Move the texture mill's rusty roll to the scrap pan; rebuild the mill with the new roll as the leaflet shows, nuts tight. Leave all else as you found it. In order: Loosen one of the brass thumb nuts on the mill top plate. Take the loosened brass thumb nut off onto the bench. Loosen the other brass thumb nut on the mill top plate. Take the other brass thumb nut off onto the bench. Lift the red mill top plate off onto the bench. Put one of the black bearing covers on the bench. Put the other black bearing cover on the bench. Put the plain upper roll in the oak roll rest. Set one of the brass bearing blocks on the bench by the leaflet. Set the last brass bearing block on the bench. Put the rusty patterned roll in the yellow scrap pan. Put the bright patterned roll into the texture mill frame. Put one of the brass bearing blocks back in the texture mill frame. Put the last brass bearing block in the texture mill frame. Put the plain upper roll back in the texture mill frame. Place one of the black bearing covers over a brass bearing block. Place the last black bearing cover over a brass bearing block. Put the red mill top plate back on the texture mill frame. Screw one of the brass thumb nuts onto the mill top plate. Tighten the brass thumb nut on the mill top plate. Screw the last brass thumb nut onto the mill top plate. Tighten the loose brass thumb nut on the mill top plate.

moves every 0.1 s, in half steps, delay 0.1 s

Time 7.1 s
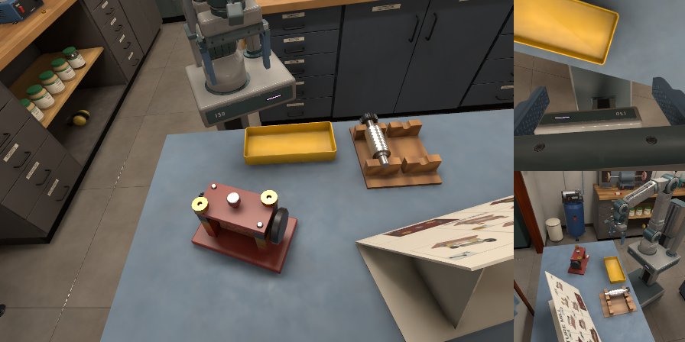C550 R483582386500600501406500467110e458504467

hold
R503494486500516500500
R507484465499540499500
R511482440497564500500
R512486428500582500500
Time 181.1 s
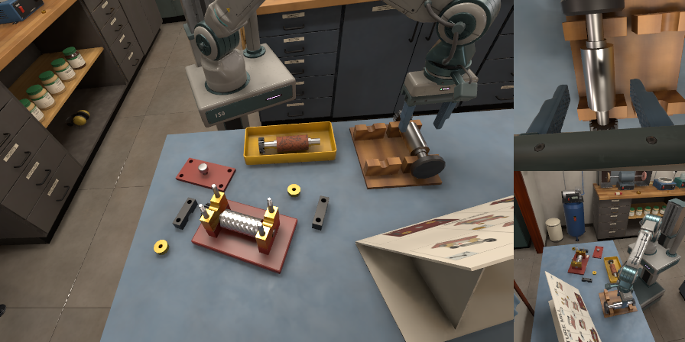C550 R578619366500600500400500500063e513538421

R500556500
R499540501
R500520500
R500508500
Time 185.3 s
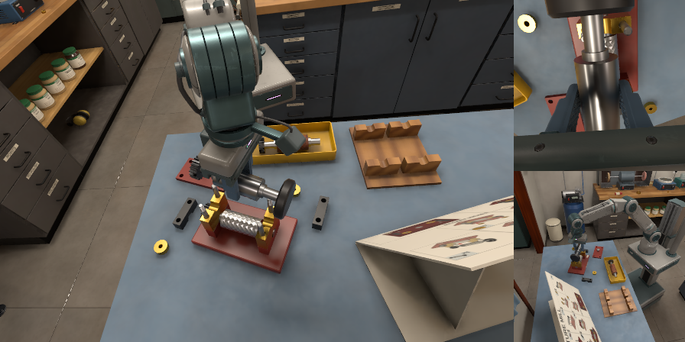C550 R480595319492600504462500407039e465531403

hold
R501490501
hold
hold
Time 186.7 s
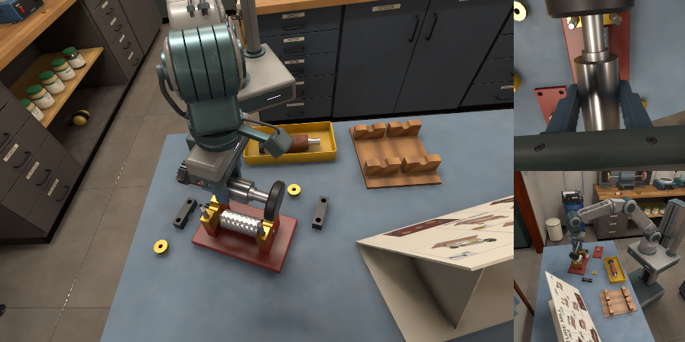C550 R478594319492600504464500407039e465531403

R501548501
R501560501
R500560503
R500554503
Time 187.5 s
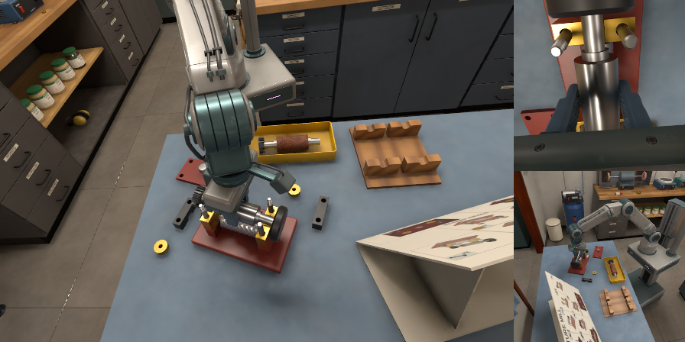C550 R479614319491600504464500407039e465534400

hold
R500496500
R499500499
R499502499499500499500
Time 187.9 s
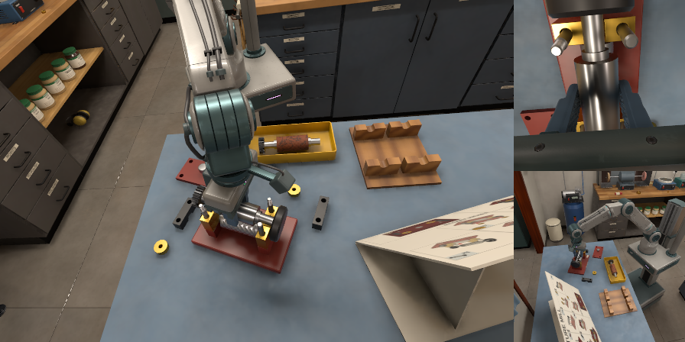C550 R478615318492600504464500407039e465534400

R500498500
R504496501
R506496500499500496500
hold
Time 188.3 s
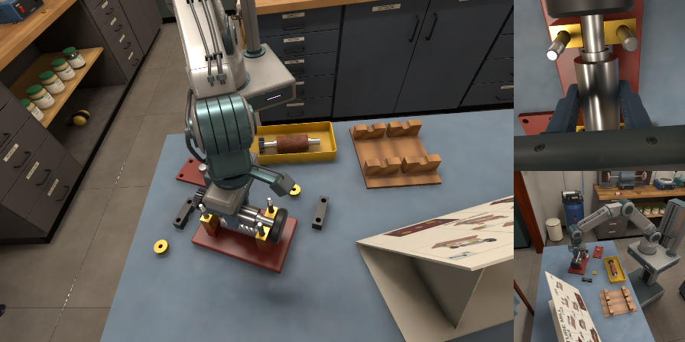C550 R479616318492600503464500407039e465535400

R501498501497500494500
R501498501496500493500
R500502503496500490500
R499502501497500492500
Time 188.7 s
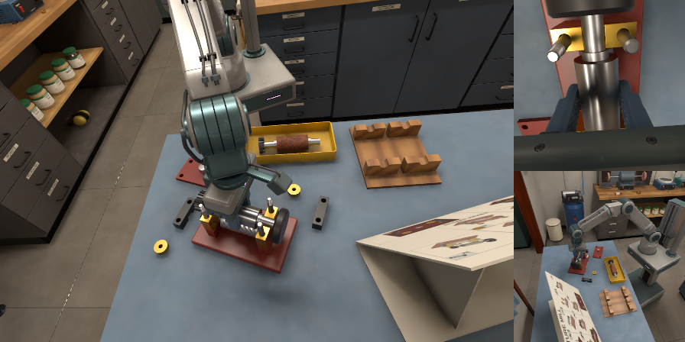C550 R479617318498600500464500407039e463533401

R497504503499500493500
R497502503
hold
hold
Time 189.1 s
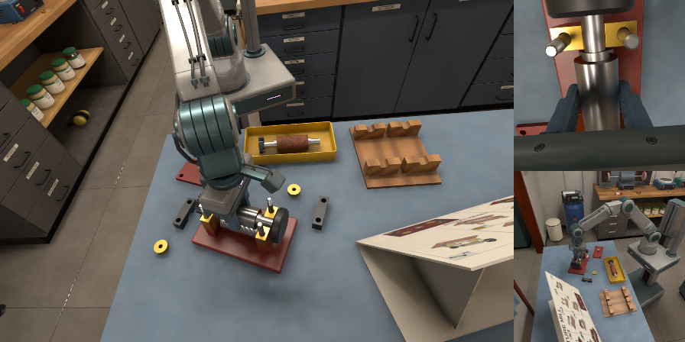C550 R479617318502600499464500407039e461533401

R500492500499500499500
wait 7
R499492501499500499525
R499498501500500500500
hold
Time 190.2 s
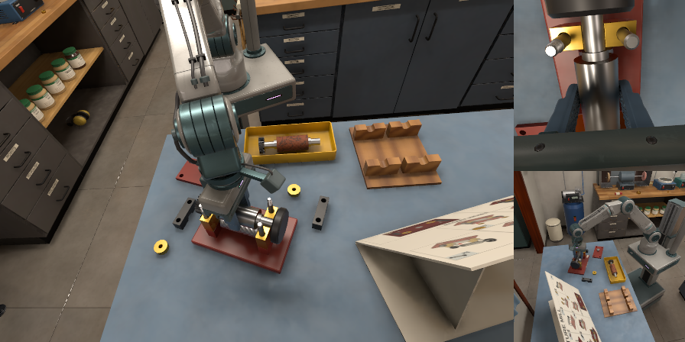C550 R479616318502600498464499407063e461532402

hold
hold
hold
hold
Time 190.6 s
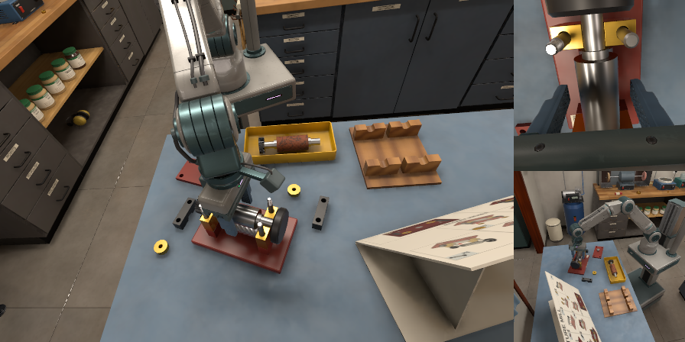C550 R479617318502600499464500407064e461533401

hold
hold
R500502500501500501500
R500502500503500503500
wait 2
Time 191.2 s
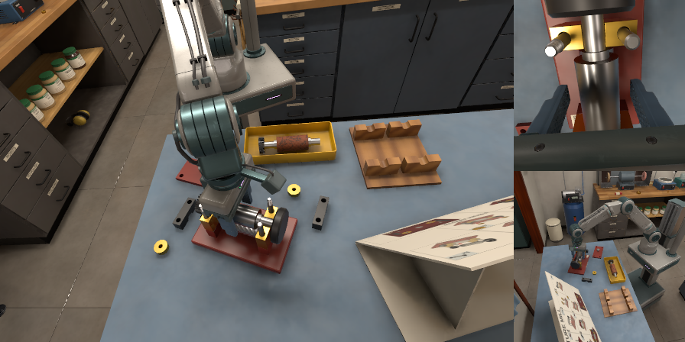C550 R479618318501600500464501407064e461533401

hold
R484480504499500501526
R465462513
R432464526
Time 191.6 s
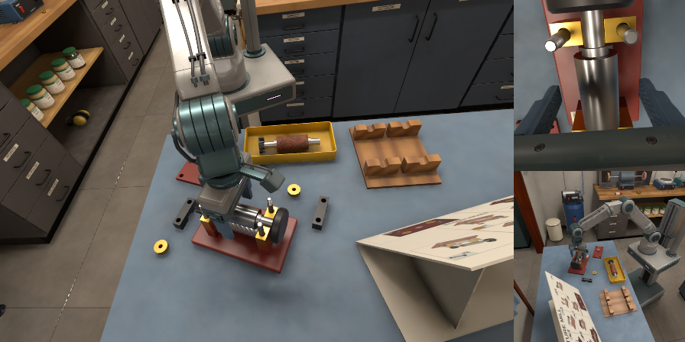C550 R476614319500600500464500407090e460531403

R410484535
R397508539
R399522541501500499500
R407538538
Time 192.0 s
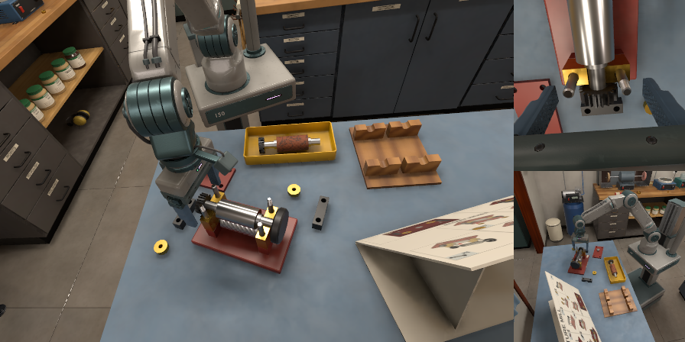C550 R457614327500600500464500407090e452525409

R418548532
R444556523
R468554513
R487536504
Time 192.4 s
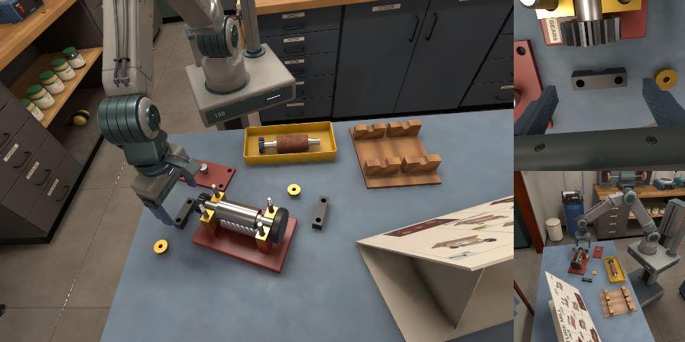C550 R444625332501600500464500407090e446526410

R496514501
hold
hold
hold
hold
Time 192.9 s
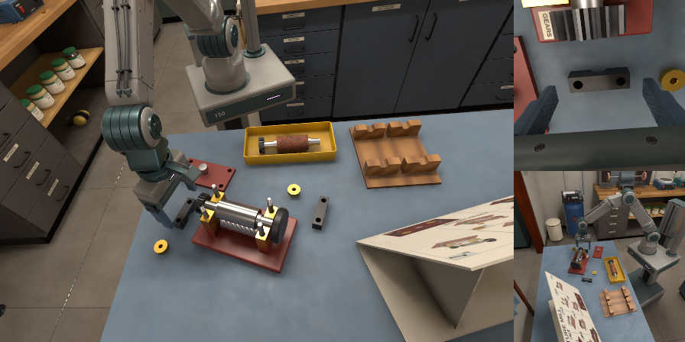C550 R444626332501600500464500407090e446526409

R500520500
R500540500500502500500
R500548500
R500536500
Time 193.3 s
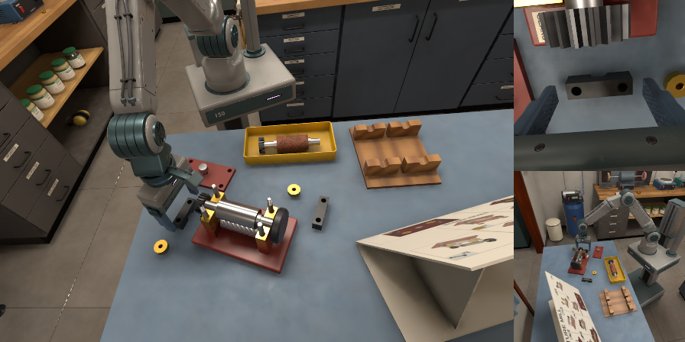C550 R444633332501600500463500407090e446528407

R500520500
hold
hold
hold
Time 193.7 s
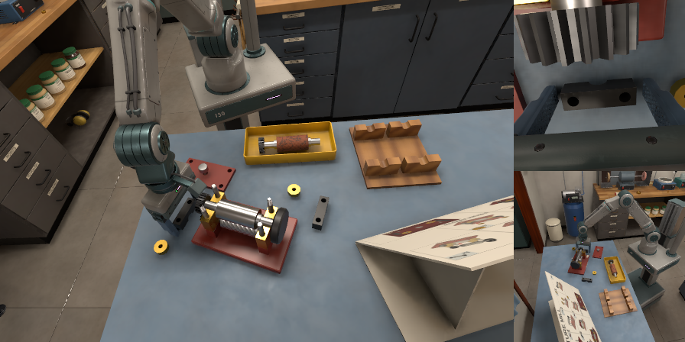C550 R444635332500600500463500407090e446529406

R500500500500500500475
R500500500
hold
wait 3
R500476500500500500490
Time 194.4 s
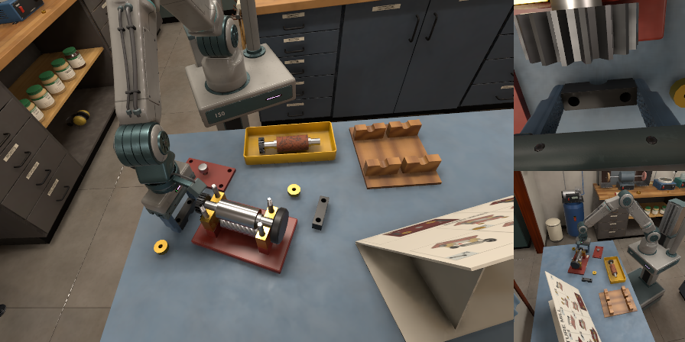C550 R444635332501600500463500407071e446529406

R500450500
R504424499499500501500
R511416497
R521412493
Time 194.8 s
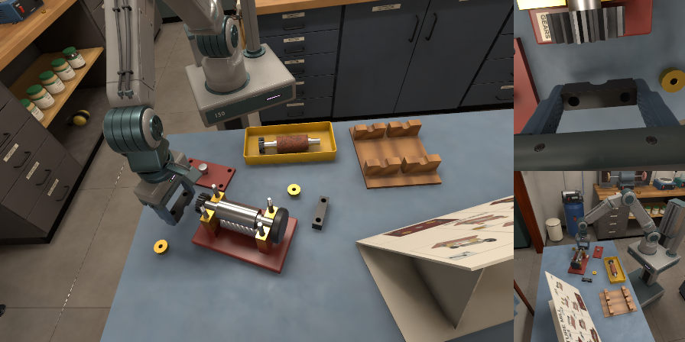C550 R445623331500600500463500407071e447525411

R528412488
R542416483
R554424480
R566436475
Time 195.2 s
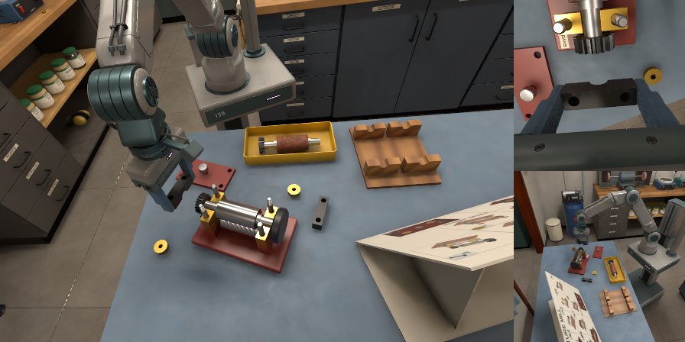C550 R453606328500600500463500407071e451522413

R568450474
R559480477
R541506484
R518514493
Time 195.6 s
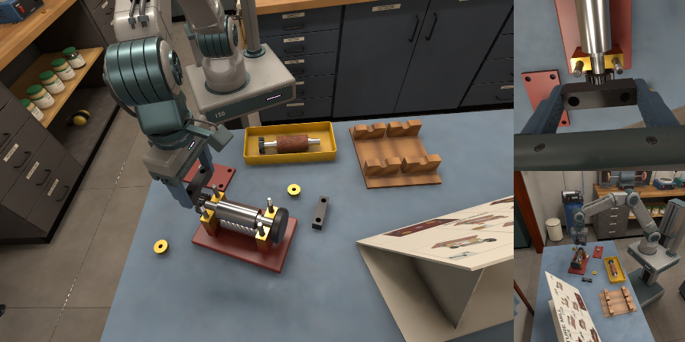C550 R464601324500600500463500407071e455525410

R506504497
hold
R500498500
hold
R500502500
R501506501
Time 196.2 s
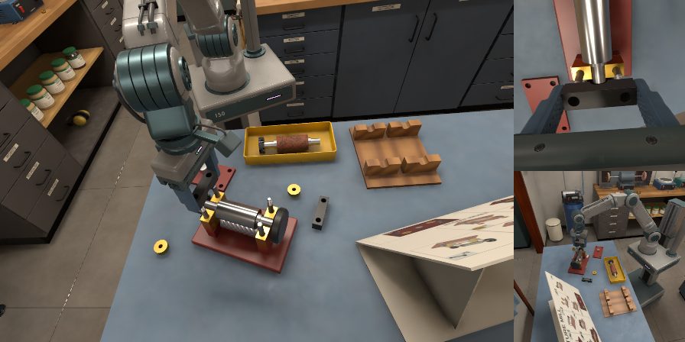C550 R465601323500600500463500407071e456525409

R501510501
R500510503
R499510501
R499510501
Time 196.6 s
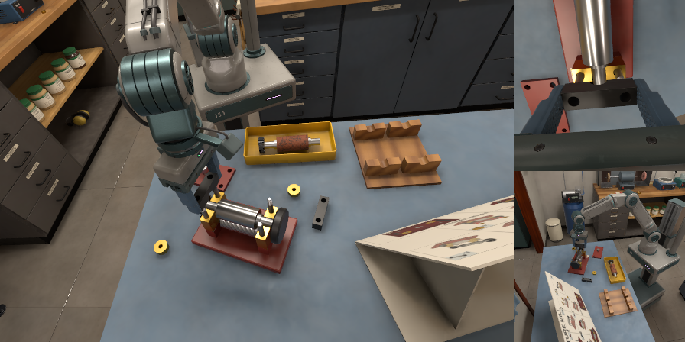C550 R465604324500600500463500407071e456525409

R500512500
R500510500
R500512500
R499510501
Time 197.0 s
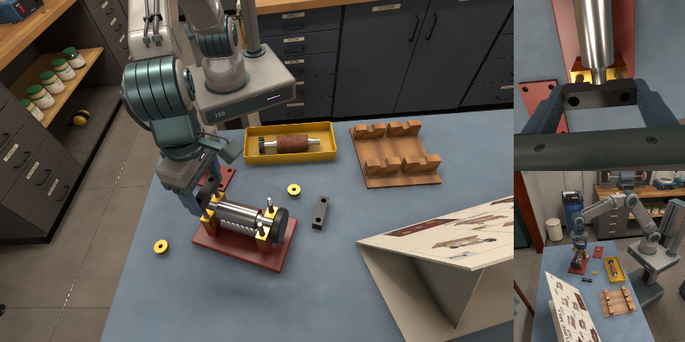C550 R465606324500600500463500407071e456526409

R499510501
R499510501
R499510501
R499512501
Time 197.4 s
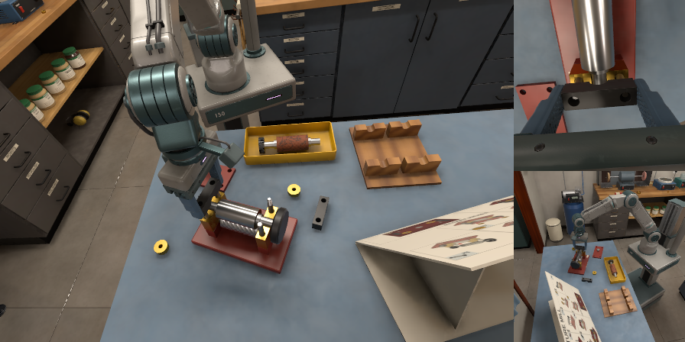C550 R465608324500600500463500407071e455526408

R499512501
R499512501
R499510501
R499510501
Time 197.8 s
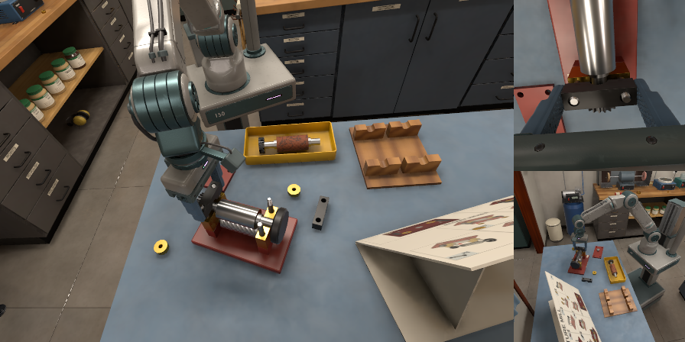C550 R465611324500600500463500407071e455527408

R499510501
R499512501
R499512501
R499512501
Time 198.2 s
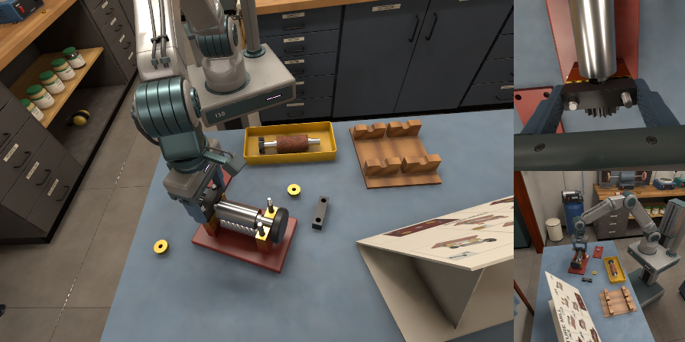C550 R465613324500600500463500407071e455527407

R499508501
hold
hold
R500500500500500500500
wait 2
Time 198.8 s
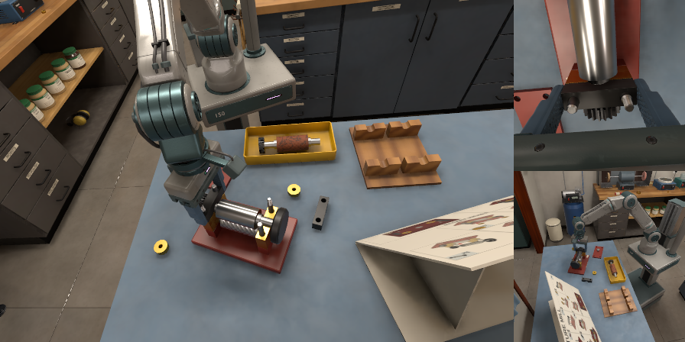C550 R465614324500600500463500407071e455527407

hold
R500498500
hold
hold
hold
R500500500500500500519
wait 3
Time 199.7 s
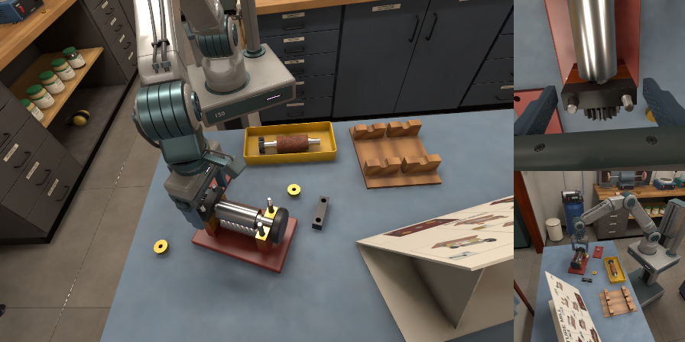C550 R465614324500600500463500407090e455527407

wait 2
R499480501
R501460501
R517442503
R540444502
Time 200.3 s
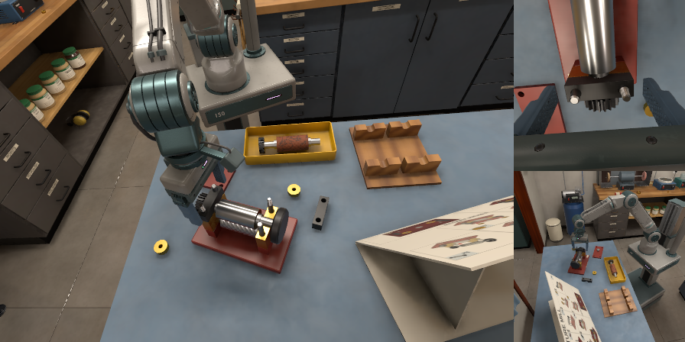C550 R466607324500600500463500407090e456526409

R569456503
R593474505
R608492504
R613500504
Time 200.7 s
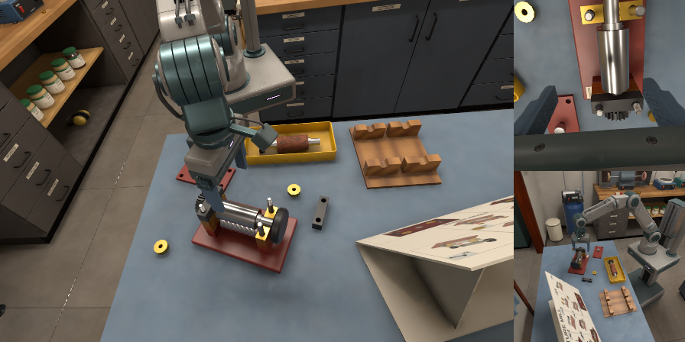C550 R483601325500600500463500407090e463526409

R612502506
R612504506500498500500
R606516506
R596530505
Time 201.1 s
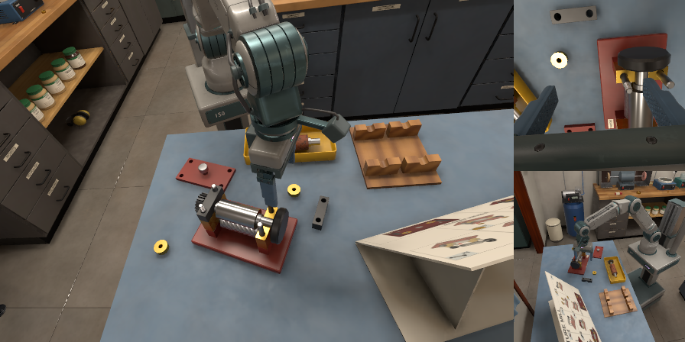C550 R506602326500600500464500407090e473529406

R578548503
R561564504
R540576502
R524580501
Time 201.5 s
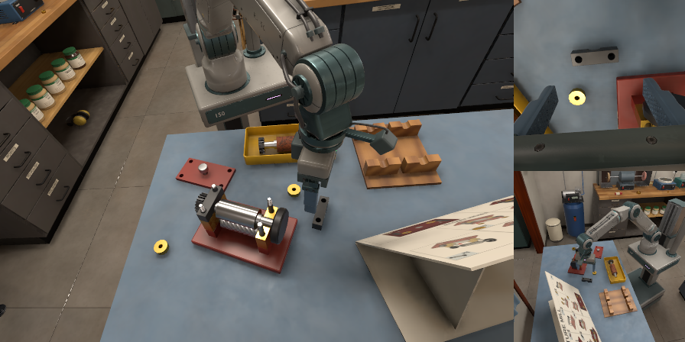C550 R519614327500600500464500407090e480535403

R508572500
R503560500
R499534501
hold
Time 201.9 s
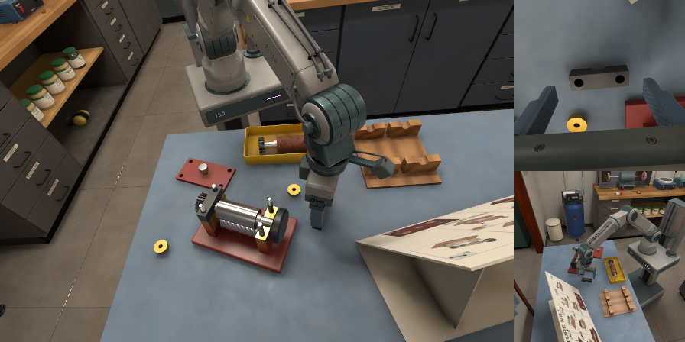C550 R520626327500600501464500407090e481538400

hold
R500500500
hold
R500500500
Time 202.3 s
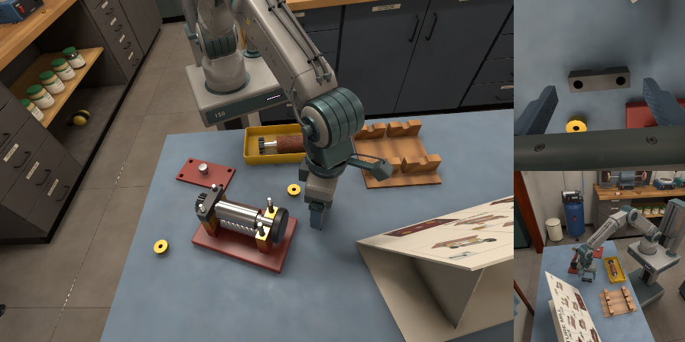C550 R520627327500600500464500407090e481538400

R500502500
R500520500
R500540500
R500544500
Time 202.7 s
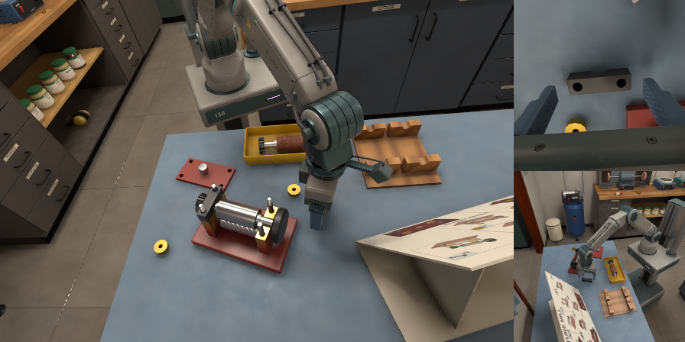C550 R520630327500600500464500407090e481539399

R500536500
R500520500
hold
hold
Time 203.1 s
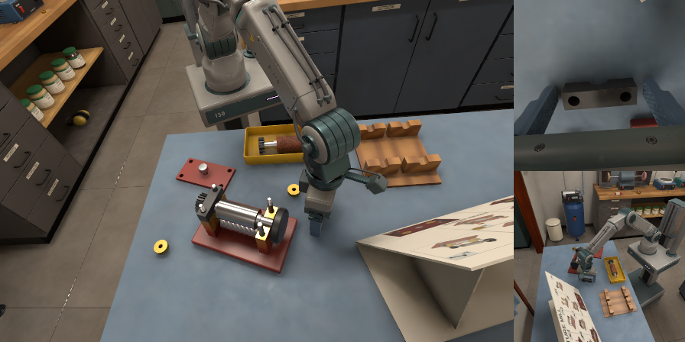C550 R520635327500600500464500407090e482541398

hold
R500500500500500500474
hold
hold
hold
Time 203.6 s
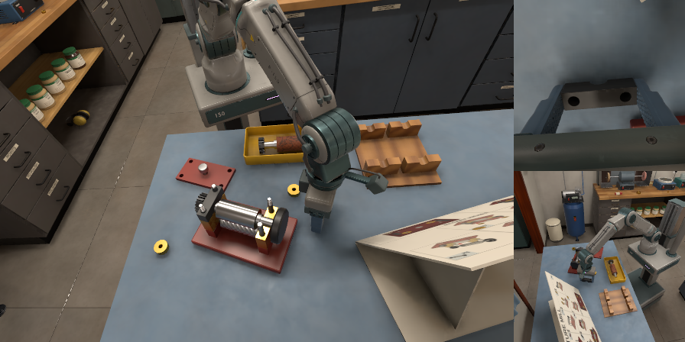C550 R520635327500600500464500407071e482541398

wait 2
R500470500500500500490
R499440499
R497410497
R490402496
